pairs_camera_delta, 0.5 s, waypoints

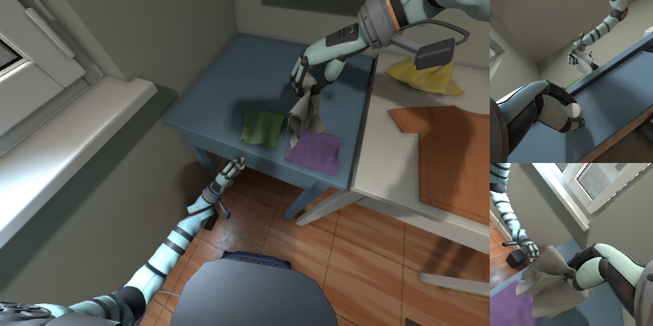R 122 -135 319, -1 45 89, -96 -24 11, 0, tips 12 37 102, 18 47 104, 4 48 103. L -15 13 543, 70 -59 40, -3 54 84, 27, tips 13 -22 104, 17 -60 105, 3 -63 105. Base. Head 9 41. Camera 1149, -6 -46 -89

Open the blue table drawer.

R: position x=+0 y=+0 z=+0 rotation rx=+0.1 ry=+0.0 rz=+0.0 thumb thumb_x=+2 thumb_y=+11 thumb_z=-5 index index_x=-1 index_y=-9 index_z=-3 middle middle_x=+0 middle_y=-2 middle_z=-1 | L: position x=-9 y=+15 z=-7 rotation rx=-0.1 ry=+0.0 rz=+0.1 grip=-15 thumb thumb_x=+1 thumb_y=-20 thumb_z=-7 index index_x=-1 index_y=+14 index_z=-4 middle middle_x=+1 middle_y=+7 middle_z=-2 | base forward=+0 left=+0 turn_left=+0.0
